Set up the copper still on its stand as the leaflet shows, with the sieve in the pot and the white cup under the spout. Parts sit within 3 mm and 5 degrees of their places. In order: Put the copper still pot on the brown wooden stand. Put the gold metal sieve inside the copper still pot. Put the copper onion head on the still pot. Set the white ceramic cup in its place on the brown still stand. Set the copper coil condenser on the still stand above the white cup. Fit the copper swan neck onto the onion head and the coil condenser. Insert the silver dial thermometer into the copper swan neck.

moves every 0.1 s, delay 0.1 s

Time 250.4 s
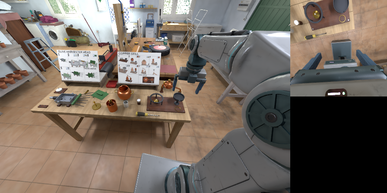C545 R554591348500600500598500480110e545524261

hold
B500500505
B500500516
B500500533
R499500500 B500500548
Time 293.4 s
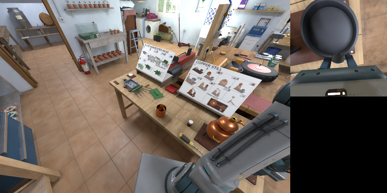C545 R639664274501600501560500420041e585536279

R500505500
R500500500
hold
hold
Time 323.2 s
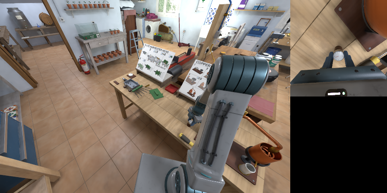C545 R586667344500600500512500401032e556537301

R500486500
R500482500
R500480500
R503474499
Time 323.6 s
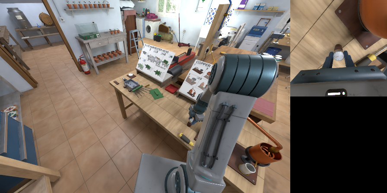C545 R586661344500600500512500401032e555535298

R505467497
R507459494
R509453491
R512451489
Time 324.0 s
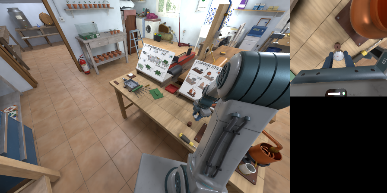C545 R588645342500600500513500401032e553530287

R513452487
R514453486
R516454486
R517454486
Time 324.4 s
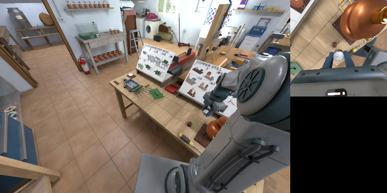C545 R594624337500600500513500401032e551526272

R518454485
R519455484500501500500
R521456484
R523458484
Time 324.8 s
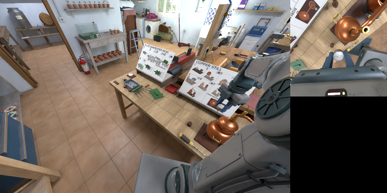C545 R602603330500600501512501401032e550524262

R525460483
R528468481
R529477480
R524490483
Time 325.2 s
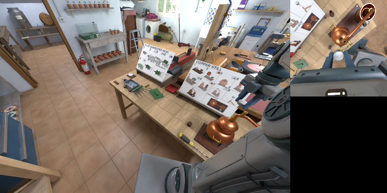C545 R614588322500600501512501401032e551524260

R518499488
R509501494
R503501498
hold
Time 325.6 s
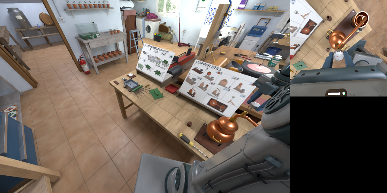C545 R620586318500600500512500401032e552524261

hold
hold
R499502500
R499504501499499500500
R499505501
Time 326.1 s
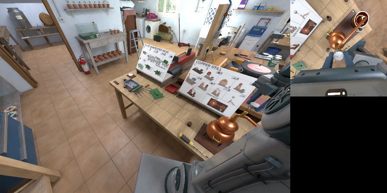C545 R620587318500600500512500401032e552524261

R499506501
R499505500
R500505500
R500506500
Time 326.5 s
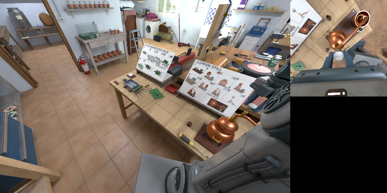C545 R619589318500600499513499401032e552524262

R500506499
R500505499
R500505500
R500506500
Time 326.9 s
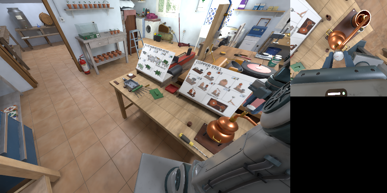C545 R619592318500600499513499401032e552524262

R500506500
R500505500
R500505500
R500505500
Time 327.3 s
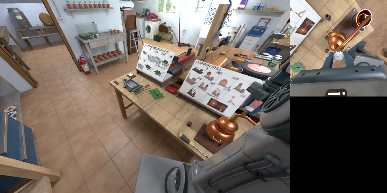C545 R619594318500600499513499401032e552524262

R500505500
R500505500
R500500500
hold
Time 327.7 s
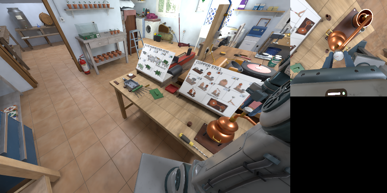C545 R620595318500600500513500401032e553524262

hold
hold
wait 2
R500500500500500500520
hold
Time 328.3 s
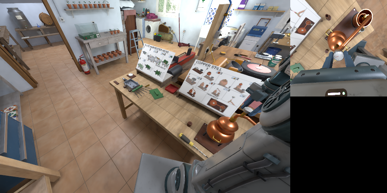C545 R619595318500600499513499401032e553524262

hold
hold
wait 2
R499491500
R498480499500500500528
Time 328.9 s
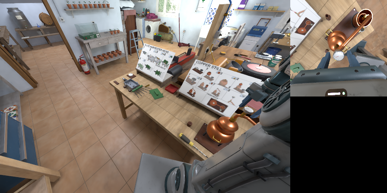C545 R619595318500600499513499401052e553524262

R494472495
R490469491
R484469486
R480473483
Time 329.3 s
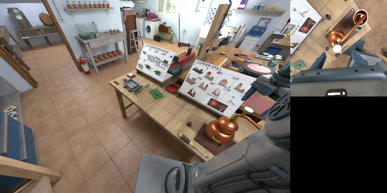C545 R617584316500600500513500401080e551524258

R482479484
R487486488
R493494495
hold
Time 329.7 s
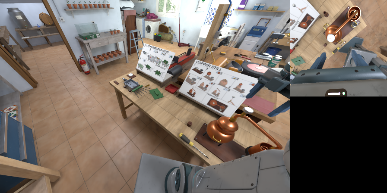C545 R610575309500600500513500401080e547524248

R500500500
hold
hold
hold
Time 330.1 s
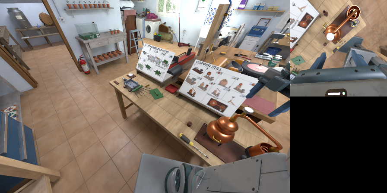C545 R609574309500600499513499401080e547524247

hold
hold
hold
hold
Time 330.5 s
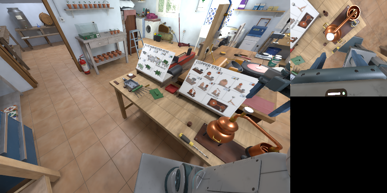C545 R609574309500600499513499401080e547524247

hold
